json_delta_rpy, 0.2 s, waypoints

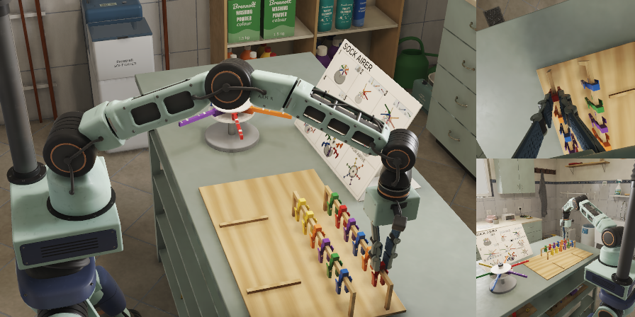R 627 -282 955, -1 0 -100, -100 2 1, 14. Base. Camera 3 -1294 1980, 24 80 -55, 96 -28 0

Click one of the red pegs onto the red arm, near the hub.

{"arm": {"position": {"x": 0.0, "y": 0.0, "z": 23.0}, "rotation": {"roll": 0.0, "pitch": -0.1, "yaw": 0.0}, "grip": 0.00}, "base": {"forward": 0.0, "left": 0.1, "turn_left": 0.0}}
